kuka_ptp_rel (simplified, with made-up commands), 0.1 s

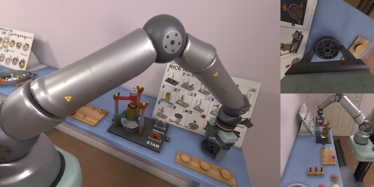R joints 44 55 -8 75 8 52 6, 457 -477 18, 0 1 -100, -87 -50 0, 89. Torso joints 517. Base. Camera -44 -321 490, 80 31 -51, 41 -91 9

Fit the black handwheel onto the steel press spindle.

PTP_REL {A1 -0.84, A2 -2.82, A3 -0.22, A4 2.40, A5 -0.14, A6 0.40, A7 0.53}
GRIP(78.6)
